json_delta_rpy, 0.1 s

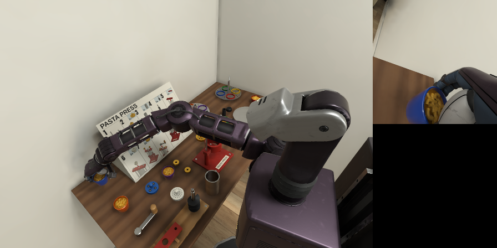R 669 21 98, 16 -20 -97, 79 62 0, 43, tips 12 10 104, 21 67 106, 5 66 105, -8 34 48, -18 34 43. Base. Camera 120 256 739, 37 -66 -65, -90 -43 -8

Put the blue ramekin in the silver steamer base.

{"arm": {"position": {"x": -4.2, "y": -1.6, "z": 17.6}, "rotation": {"roll": 0.1, "pitch": -0.1, "yaw": -0.5}, "grip": 0.35}}
